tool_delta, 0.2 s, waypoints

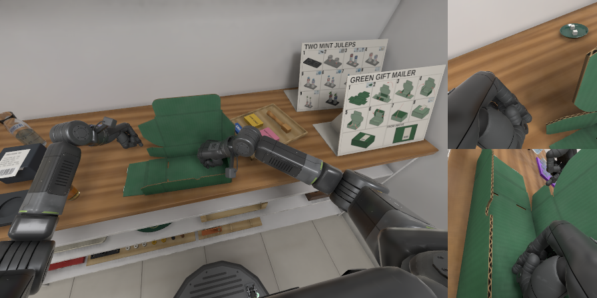R -57 569 394, -12 98 13, -96 -15 25, 0, tips 21 45 80, 19 43 123, 6 43 75, -10 41 66, -22 39 60. L -314 526 459, 44 90 4, 8 0 -100, 0, tips 21 -44 80, 17 -48 125, 6 -44 75, -10 -40 66, -22 -39 60. Base. Head -12 48. Camera 1384, 1 77 64, 100 -1 0

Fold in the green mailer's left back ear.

R502494509502500500500t500499501i501495498m500500500r500500501l500500500 L519500514t500501501i500500500m500500500r500500500l500500500 B500500500
